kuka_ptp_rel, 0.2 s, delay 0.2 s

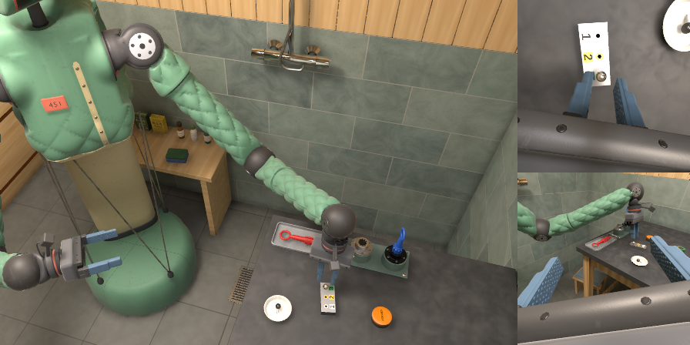R joints 18 20 -17 124 -88 66 -59, 623 -8 265, 7 99 -7, 95 -5 30, 110. L joints 31 30 -1 88 41 -107 139, 840 489 72, 18 -19 -97, -71 -70 1, 27. Torso joints 707. Camera 1336 88 1192, -62 26 -74, 42 91 -3

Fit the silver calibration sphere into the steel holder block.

L: PTP_REL {A1 -0.09, A2 -0.01, A3 0.04, A4 0.08, A5 -0.01, A6 0.01, A7 0.03}
